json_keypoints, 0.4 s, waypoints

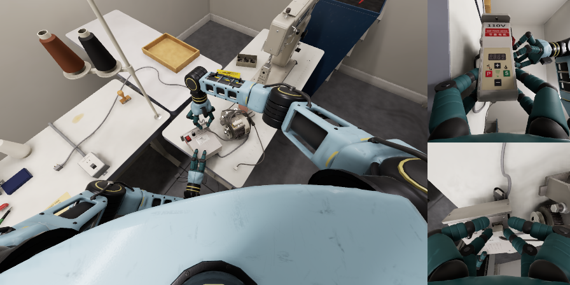R 501 -44 119, -18 0 -98, 18 -98 -3, 24, tips 19 -20 109, 19 20 109, -19 15 133, -19 -18 134. L 365 -5 68, 93 -37 5, -6 -1 100, 49, tips 19 30 131, 19 -35 131, -19 -35 131, -19 30 131. Base. Head -12 65. Camera 115 -13 715, 42 -9 -90, -21 -98 0
{"right": {"points": [522.9, -43.6, 236.7, 497.4, -22.4, 119.3, 505.5, -65.4, 118.0], "thumb": [18.6, -20.0, 109.2], "index": [18.6, 19.9, 108.6], "middle": [-18.6, 15.3, 133.4], "ring": [-18.6, -17.9, 133.9]}, "left": {"points": [253.8, 40.1, 61.4, 362.8, -5.2, 101.9, 367.0, -4.5, 33.4], "thumb": [18.6, 29.6, 130.7], "index": [18.6, -35.2, 130.7], "middle": [-18.6, -34.9, 130.8], "ring": [-18.6, 29.8, 130.8]}, "base": [0.0, 0.0, 0.000], "head": [-0.208, 1.127]}

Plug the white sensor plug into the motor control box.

{"right": {"points": [521.6, -43.7, 243.9, 496.3, -22.4, 126.5, 504.2, -65.4, 125.1], "index": [18.6, 19.9, 108.7], "middle": [-18.6, 7.6, 131.5], "ring": [-18.6, -10.6, 131.9]}, "left": {"points": [253.9, 40.3, 61.0, 362.5, -4.6, 97.0, 367.1, -4.5, 43.7], "thumb": [18.6, 9.8, 124.7], "index": [18.6, 1.0, 119.7], "middle": [-19.6, 1.8, 119.8], "ring": [-18.6, -3.0, 116.2]}, "base": [-0.1, -0.1, 0.000]}
